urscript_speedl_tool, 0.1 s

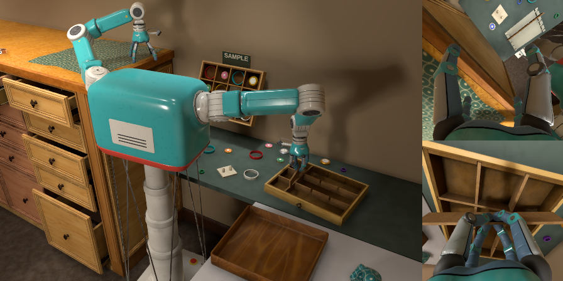R 363 933 1363, 6 99 -9, 96 -3 28, 5, tips 0 -9 122, 10 0 123, 0 9 122, -10 0 122. L -340 560 1795, 0 100 0, 90 0 -43, 126, tips 0 73 123, 73 0 123, 0 -73 123, -73 0 123. Base. Camera 1021, -1 50 87, 100 2 0

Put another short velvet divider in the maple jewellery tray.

speedl(in_tool([-0.159, 0.122, 0.024, -0.02, -0.02, 0.46]), a=5) # right
rq_move(255) # right
set_thumb([0.000, 0.000, 0.000]) # right
set_index([0.000, 0.000, 0.000]) # right
set_middle([0.000, 0.000, 0.000]) # right
set_ring([0.000, 0.000, 0.000]) # right
speedl(in_tool([0.000, 0.000, 0.000, 0.00, 0.00, 0.00]), a=5) # left
rq_move(0) # left
set_thumb([0.000, 0.000, 0.000]) # left
set_index([0.000, 0.000, 0.000]) # left
set_middle([0.000, 0.000, 0.000]) # left
set_ring([0.000, 0.000, 0.000]) # left
set_base([0.000, 0.000, 0.00])
